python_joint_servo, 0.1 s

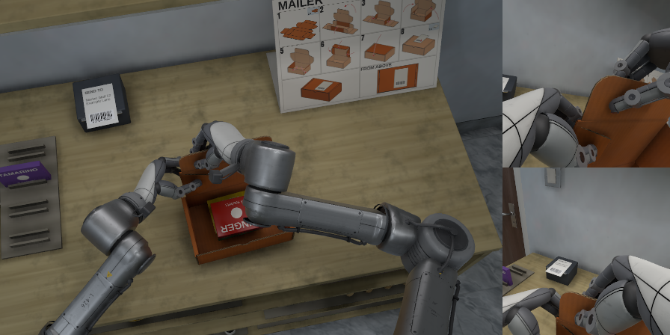R joints 50 45 -47 119 41 -67 78, 660 -59 247, 3 47 -88, 99 8 8, 0, tips 18 44 134, 23 58 135, 6 57 135, -12 56 131. L joints 31 22 -38 108 30 -52 77, 652 -43 169, 0 -82 -58, -100 1 -2, 4, tips 18 -43 131, 24 -64 135, 7 -64 134, -12 -63 132. Torso joints 754. Base. Camera 162 -68 1298, 40 -8 -91, -20 -98 0
right.servo_j([0.876, 0.785, -0.826, 2.069, 0.711, -1.171, 1.366])
right.gripper.move(0.000)
right.move_thumb(0.018, 0.044, 0.134)
right.move_index(0.023, 0.058, 0.135)
right.move_middle(0.006, 0.057, 0.135)
right.move_ring(-0.012, 0.056, 0.131)
left.servo_j([0.550, 0.384, -0.662, 1.892, 0.524, -0.903, 1.340])
left.gripper.move(0.004)
left.move_thumb(0.018, -0.043, 0.131)
left.move_index(0.024, -0.064, 0.135)
left.move_middle(0.007, -0.064, 0.134)
left.move_ring(-0.012, -0.063, 0.132)
torso.move(0.754)
base.move(0.000, 0.000, 0.000)

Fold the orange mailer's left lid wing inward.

right.servo_j([0.872, 0.777, -0.833, 2.063, 0.703, -1.171, 1.368])
right.move_thumb(0.018, 0.074, 0.119)
right.move_index(0.021, 0.040, 0.127)
right.move_middle(0.006, 0.049, 0.131)
right.move_ring(-0.011, 0.050, 0.128)
left.servo_j([0.552, 0.379, -0.666, 1.888, 0.524, -0.904, 1.341])
left.move_thumb(0.018, -0.044, 0.131)
left.move_index(0.024, -0.065, 0.134)
left.move_ring(-0.012, -0.063, 0.131)
